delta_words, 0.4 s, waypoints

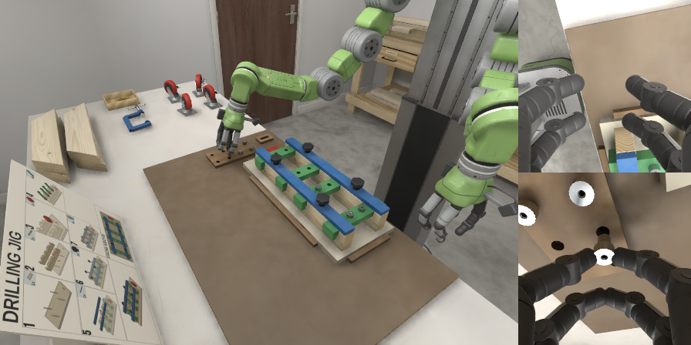R -129 552 860, -34 94 -9, 23 0 -97, 10, tips 18 -13 145, 18 13 145, -18 5 142, -18 -5 142. L 379 470 417, 0 100 0, -94 0 -34, 33, tips 19 24 147, 18 -25 147, -18 -24 147, -18 24 147. Base. Camera 1481, -1 61 79, 100 1 0

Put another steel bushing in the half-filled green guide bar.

R right 48 up 54 near 37 tipaway 0 close 10t500528483i500461475m500470478r500530479 L right 0t500500500i500500500m500500499r500501500 B500500500
